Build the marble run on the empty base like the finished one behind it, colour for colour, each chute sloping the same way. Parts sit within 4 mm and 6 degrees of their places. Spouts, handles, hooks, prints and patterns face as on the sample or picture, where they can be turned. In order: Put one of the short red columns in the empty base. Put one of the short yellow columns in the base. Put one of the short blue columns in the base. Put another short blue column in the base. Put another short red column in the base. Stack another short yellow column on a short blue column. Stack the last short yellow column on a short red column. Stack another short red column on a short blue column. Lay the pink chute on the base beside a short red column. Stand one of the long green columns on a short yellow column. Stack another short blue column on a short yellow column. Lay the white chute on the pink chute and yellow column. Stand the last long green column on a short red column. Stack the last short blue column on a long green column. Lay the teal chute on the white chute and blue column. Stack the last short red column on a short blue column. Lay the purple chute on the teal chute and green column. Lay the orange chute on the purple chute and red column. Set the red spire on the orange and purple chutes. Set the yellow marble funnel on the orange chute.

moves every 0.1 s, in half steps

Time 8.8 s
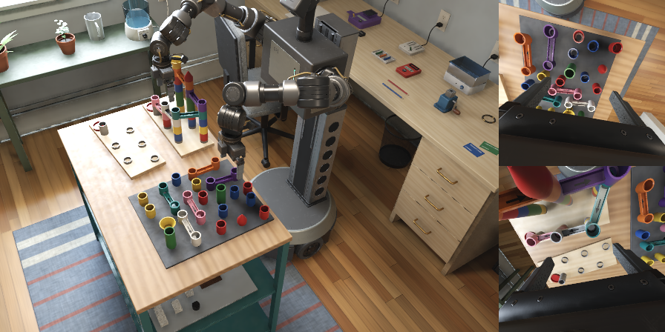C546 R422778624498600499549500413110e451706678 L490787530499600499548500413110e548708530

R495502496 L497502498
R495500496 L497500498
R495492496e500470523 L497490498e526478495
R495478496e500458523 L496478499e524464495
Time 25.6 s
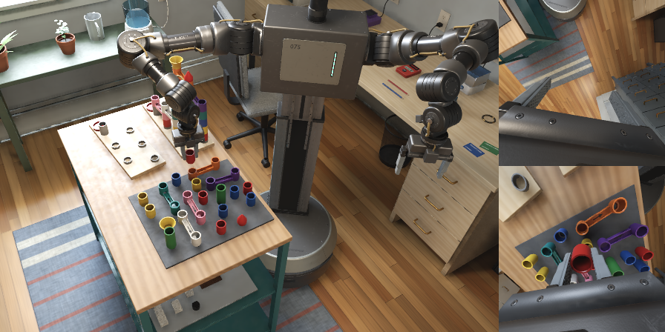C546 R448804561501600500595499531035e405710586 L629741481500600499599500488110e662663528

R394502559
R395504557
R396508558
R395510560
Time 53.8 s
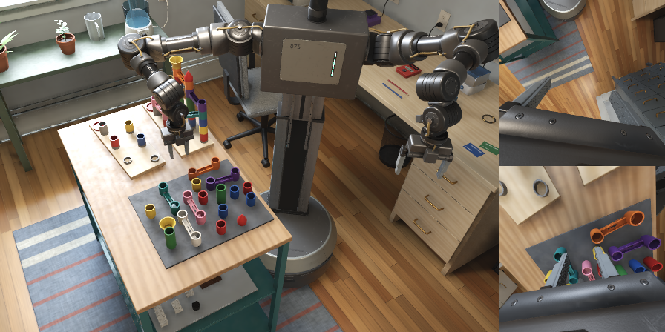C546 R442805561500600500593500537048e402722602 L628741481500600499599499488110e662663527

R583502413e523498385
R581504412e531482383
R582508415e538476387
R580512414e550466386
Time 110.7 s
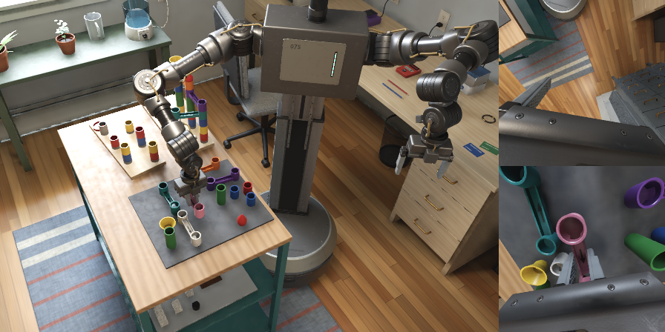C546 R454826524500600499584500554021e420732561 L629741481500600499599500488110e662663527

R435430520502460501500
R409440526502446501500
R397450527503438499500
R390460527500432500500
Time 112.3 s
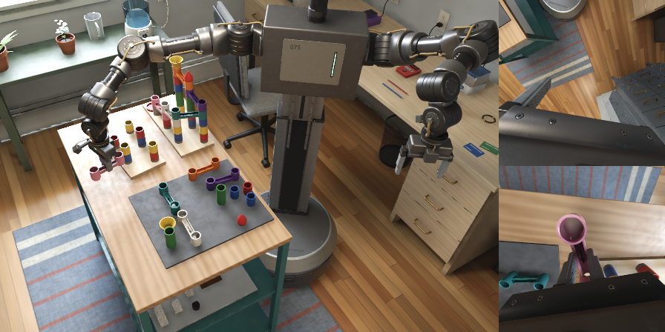C546 R371815555501600500421501562021e404719594 L628741481500600499599500488110e662664527

R419542579499422502500
R431534590499422502500
R442524600499422502500
R455510610500424500500
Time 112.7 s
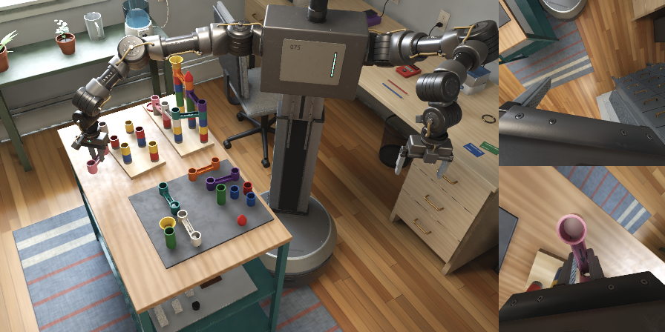C546 R358821574500600500401500513021e403721600 L628741481500600499599500488110e662664527

R466498614500428500500
R480488618502434501500
R490480617500440500500
R501476616500444500500
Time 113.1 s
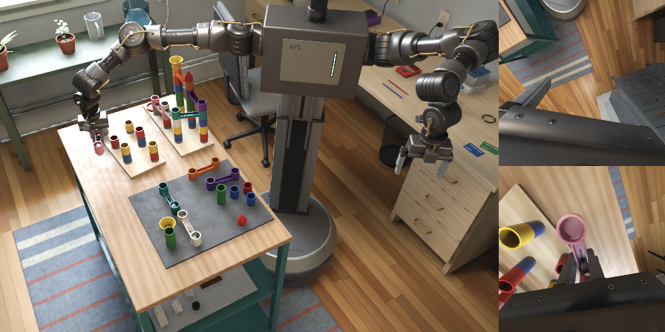C546 R355818597500600500405500469021e401718618 L628741481500600499599500488110e662664527

R508478613500448500500
R511484601502456501500
R512492588500462500500
R511510556501474498500 L501504494
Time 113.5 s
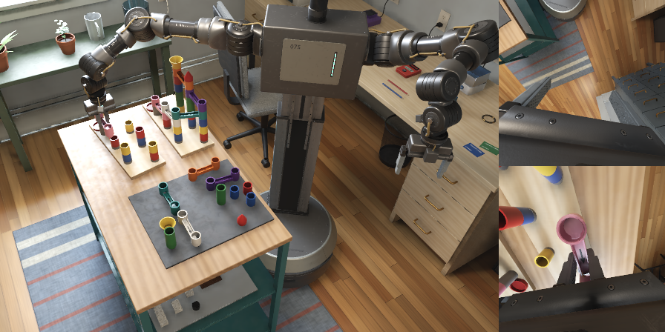C546 R357815617499600499418499443021e404714637 L629741481500600499599500488110e662664527

R506528531e507490529
R502534508503496499500e501494507
R499526502e502494508
R498516499e502494513 L498502495
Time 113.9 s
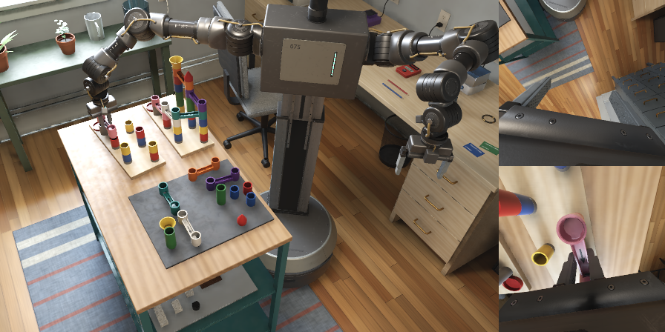C546 R358820619500600500420500440021e404714637 L629742481500600499599500488110e662663527

hold
hold
hold
hold
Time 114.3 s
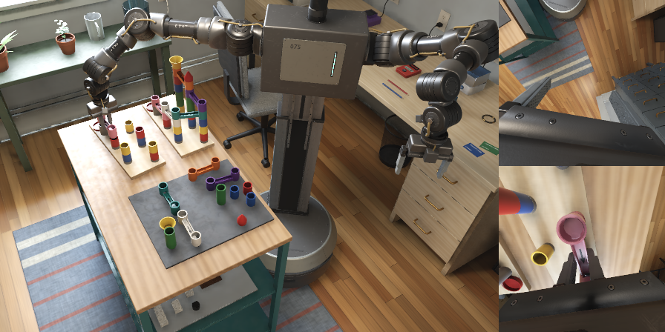C546 R358820620500600500420500440021e403714636 L629741481500600499599500488110e662663527

R500508496
R500512496
R500516496
R499516497e502492508
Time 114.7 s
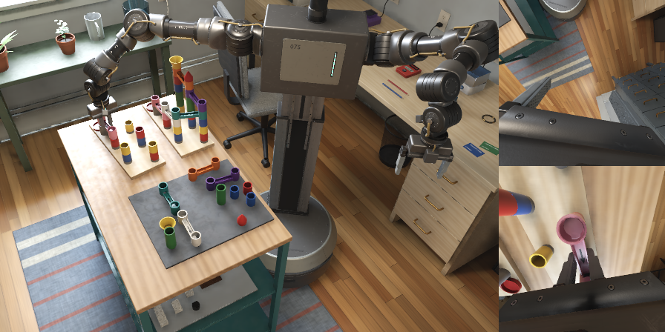C546 R358822619500600500420500440021e403714635 L628741481500600499599500488110e662663527

R499512497
R500508500500500500500
hold
hold
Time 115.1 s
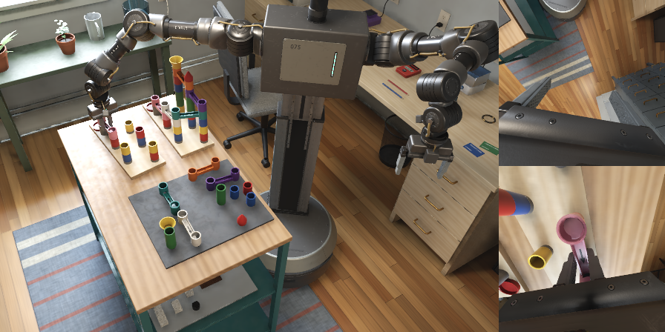C546 R358823619500600500420500440021e403714634 L629741481500600499599500488110e662664527

hold
R499514497
R499522497
R499528497
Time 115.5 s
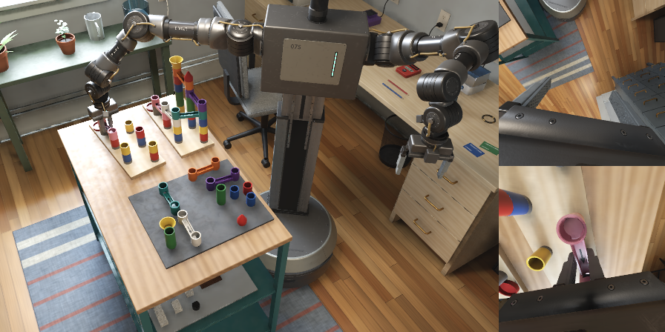C546 R358824619499600500420500440021e403714633 L629741481500600499599500488110e662664527

R500528500
R500530500
R500528500
R500520500
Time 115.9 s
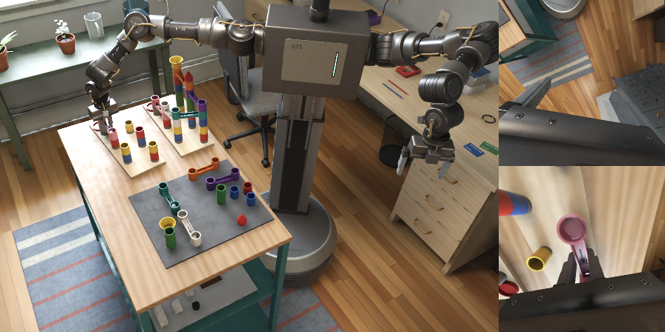C546 R358824619499600500420499440021e403715632 L630742481500600499599500488110e662664527

R500510500
R500508500
hold
hold
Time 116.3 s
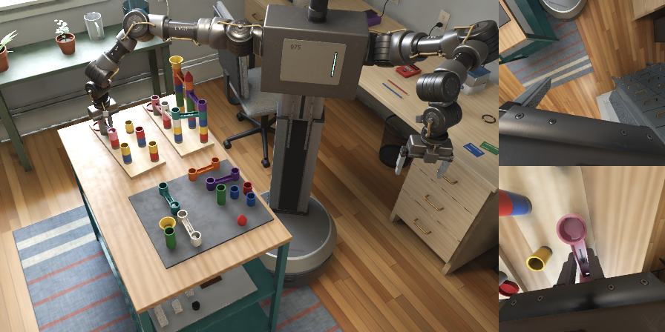C546 R358824619499600500420499440021e403714634 L629742481500600499599500488110e662664527

R500508500501500498523
hold
hold
hold
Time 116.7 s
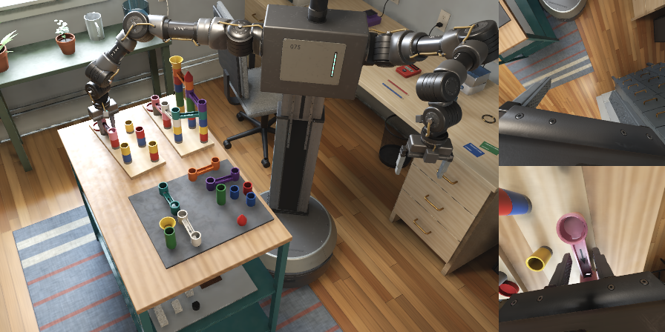C546 R358825620500600500420500440044e403714633 L628741481500600499599500488110e662664527

hold
R500502496
L502504496
R500502496 L502504496
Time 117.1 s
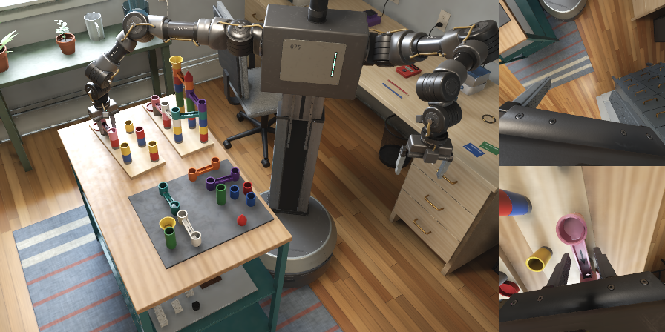C546 R358825620500600500420500440044e403715633 L629742481500600499599500488110e662664527

hold
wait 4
R499502502 L498502495
hold
R499502502
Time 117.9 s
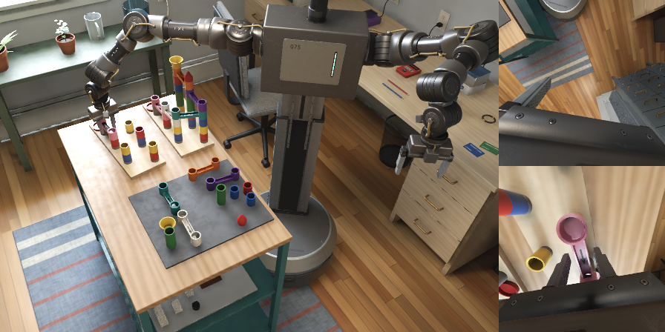C546 R358825620500600500420500440044e403714633 L629741481500600499599500488110e662664527

hold
hold
R501488498500500500506
R501472498
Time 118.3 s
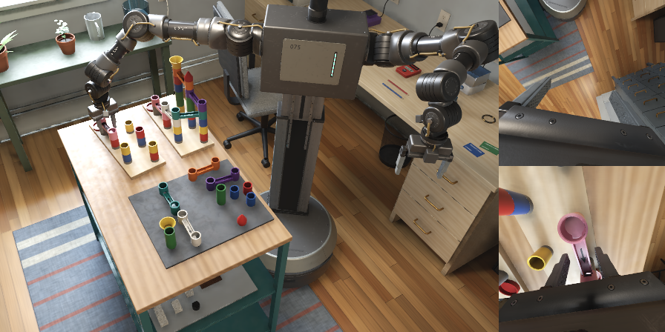C546 R358823620500600500420500440050e403714634 L628741481500600499599500488110e662664527

R502452492
R509442480
R525440454
R541448427
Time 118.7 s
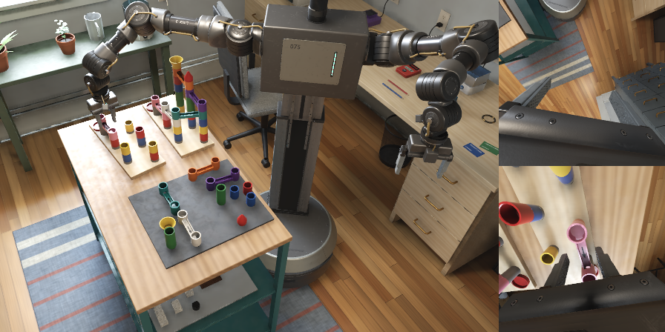C546 R361812614500600500420500440050e404709639 L628741481500600499599500488110e662664527

R552460408
R557472399
R558480395
R560484396
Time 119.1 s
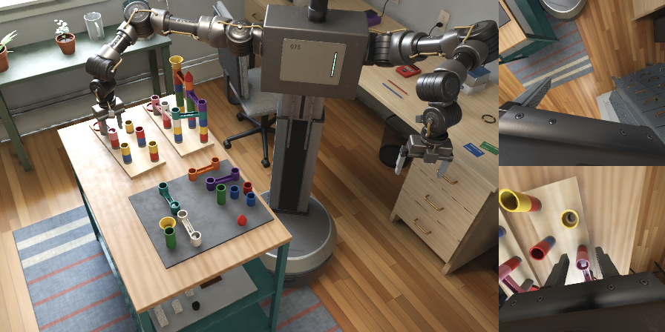C546 R373805595500600500420500440050e404709636 L628741481500600499599500488110e662664527

R560488396
R560492396
R559494393
R559496393
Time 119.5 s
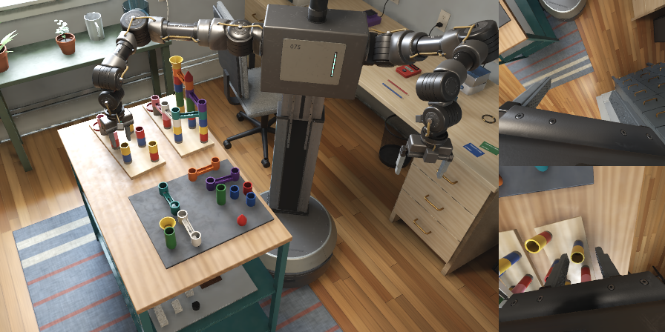C546 R385803575500600500420500440050e402712626 L628741481500600499599500488110e662664527

R560498392
R560500392
R560500392
R559502393
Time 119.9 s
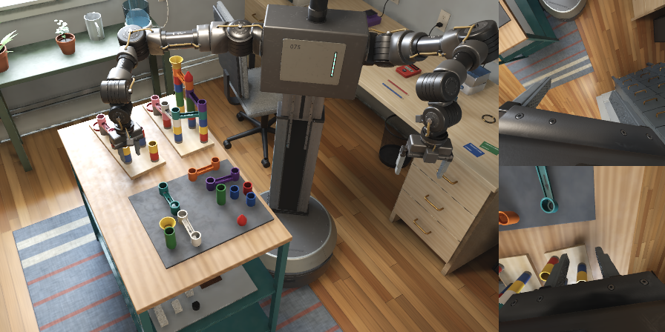C546 R397802554500600500420500440050e401718609 L628741481500600499599499488110e662664527

R558504395e507508436
R561506394e511500429
R561508394e515492429
R562510393e520486420
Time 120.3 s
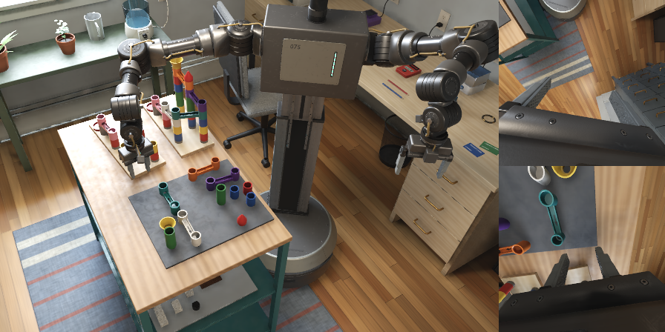C546 R410803534500600500420500440050e405720589 L628741481500600499599499488110e662663527

R559512393e526474418
R559512393e532470419
R558514395e537468418
R558516395e546474423
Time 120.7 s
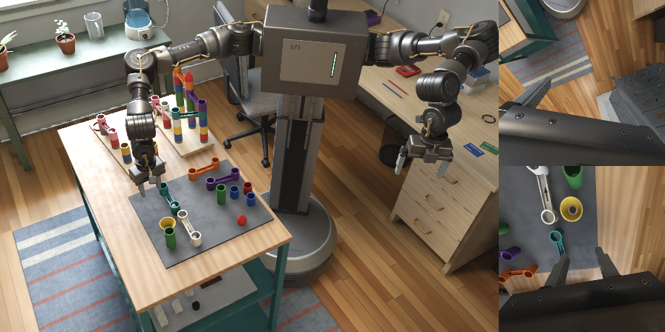C546 R422805513500600500420500440050e414716567 L629741481500600499599499488110e662664527

R557518394
R559524393
R556532396
R552538403
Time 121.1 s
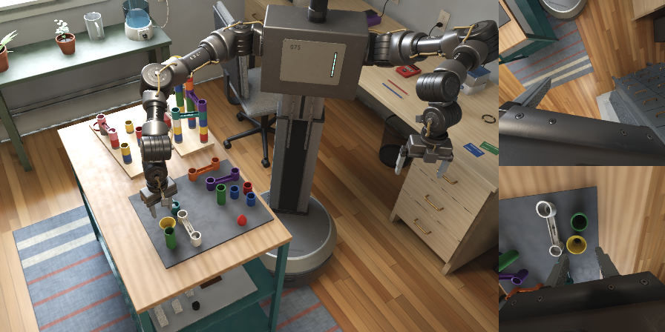C546 R433809493500600500420500440050e429718548 L628741481500600499599499488110e662664527

R539544423
R524546447
R506540472
R500530484
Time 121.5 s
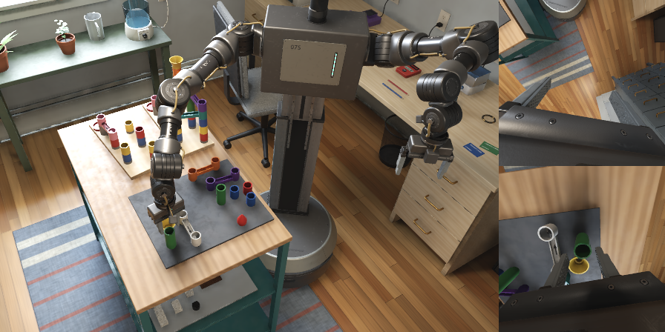C546 R439816485500600500420500440050e443724537 L629742481500600499599500488110e662664527

R494520494
hold
R497506494500500500500
R498506492
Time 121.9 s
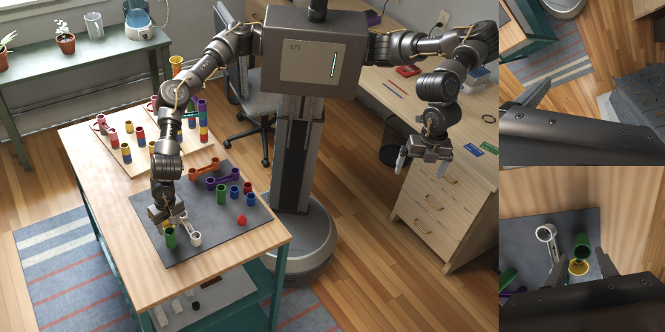C546 R438817485500600500420500440050e443725537 L628741481500600499599500488110e662664527

hold
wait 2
R496508491
hold
hold
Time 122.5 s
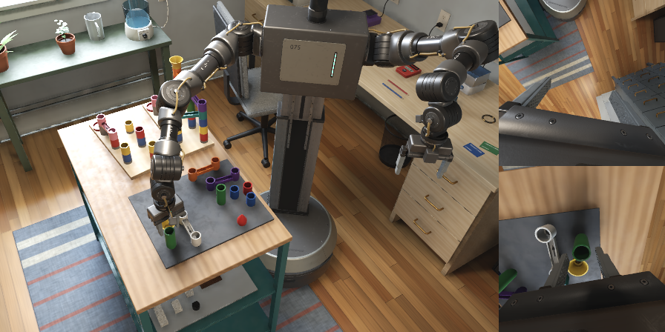C546 R438818484500600499420499440050e443725537 L628741481500600499599500488110e662664527

hold
hold
R497524494
R498542492
R498552492
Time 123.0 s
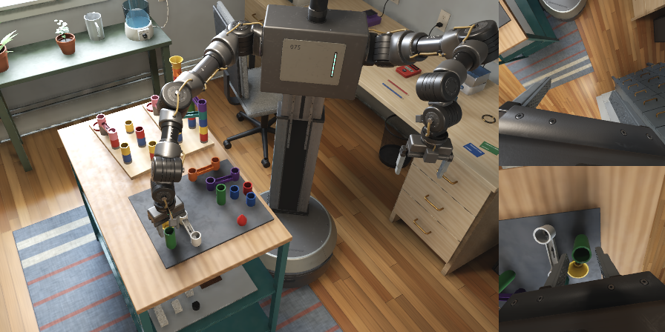C546 R438821485500600499420499440050e445728536 L629741481500600499599500488110e662664527

R498546492
R496532491
hold
hold
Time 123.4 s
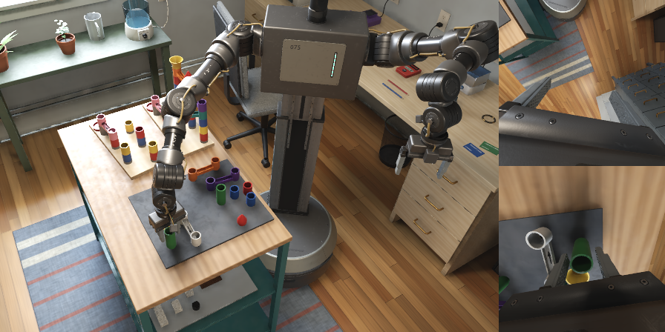C546 R438826484500600499420499440050e447732535 L628741481500600499599500488110e662664527

R497506494
hold
hold
R495508493502500501460
R495508493502500501460
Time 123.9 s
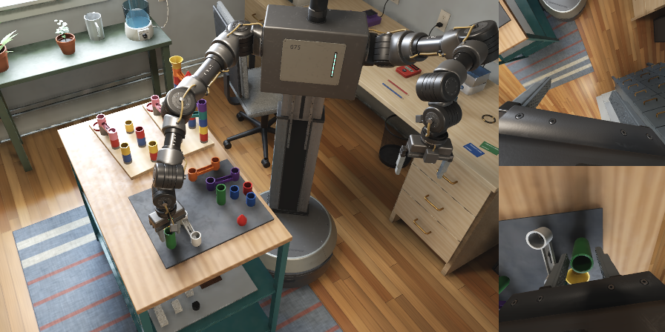C546 R438826484500600499420499440050e447731536 L628741481500600499599500488110e662664527

R498508492500500500460
hold
R497506494501500498464
R495506493503500499500
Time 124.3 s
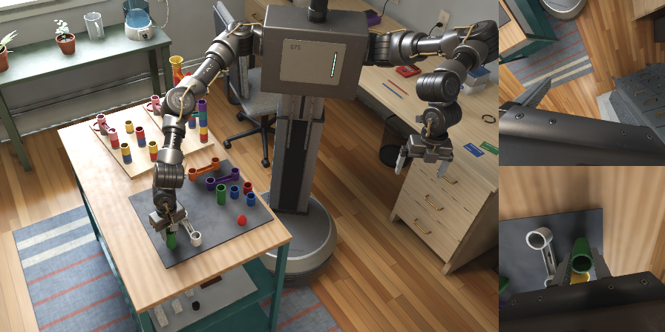C546 R438826484500600499420499440035e447731536 L629741481500600499599500488110e662664527

hold
R498508492
hold
hold
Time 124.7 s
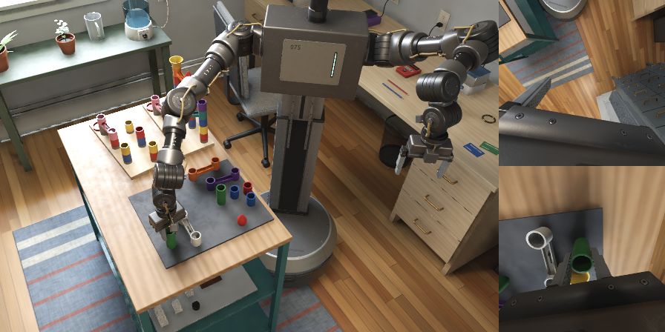C546 R438826484500600500420499440035e447731535 L629741481500600499599500488110e662664527

hold
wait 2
R495494493
R497476494
R496448495
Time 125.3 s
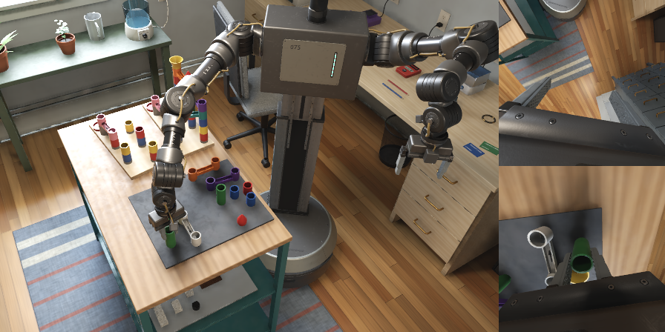C546 R438823484500600500420500440035e446730536 L629741481500600499599500488110e662664527

R493428505
R484418530
R472420556
R462434579e386426602
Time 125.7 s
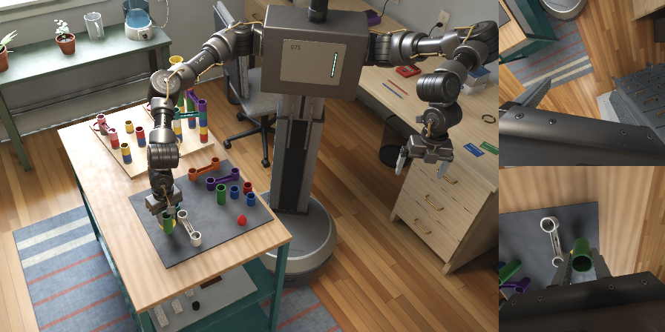C546 R436808490499600500420499440035e434718543 L629742481500600499599500488110e662664527

R457448593e391434614
R456466603e401452622
R456480608
R453496609
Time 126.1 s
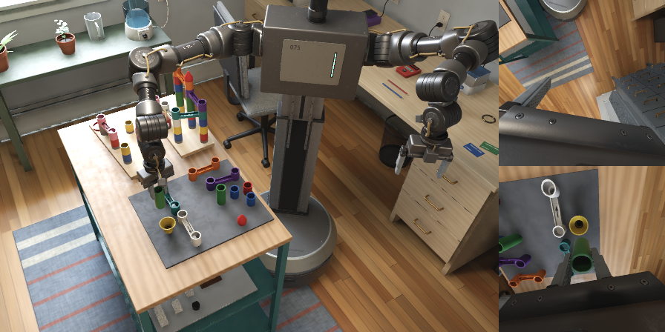C546 R428799510499600499420499440035e417709562 L628741481500600499599500488110e662664527

R453510609
R453522609
R454530607
R453536604
